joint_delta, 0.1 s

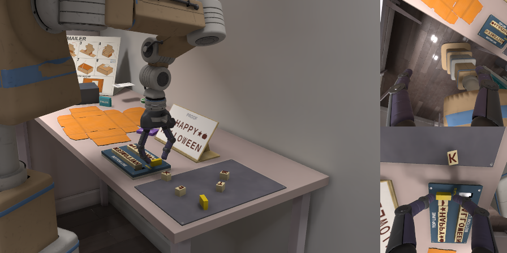R joints 83 32 -113 102 -65 -12 8, 341 -243 38, 0 0 -100, -87 48 0, 36, tips 0 -26 145, 0 26 146. L joints 134 31 -93 126 -83 41 -84, 282 203 368, 0 0 -100, 0 -100 0, 126, tips 0 75 146, 0 -74 147. Torso joints 568. Base. Camera -636 -821 515, 85 41 -32, 44 -90 1

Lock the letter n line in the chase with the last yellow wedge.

R521523502538485506484505t500497500i500502500 B500500500
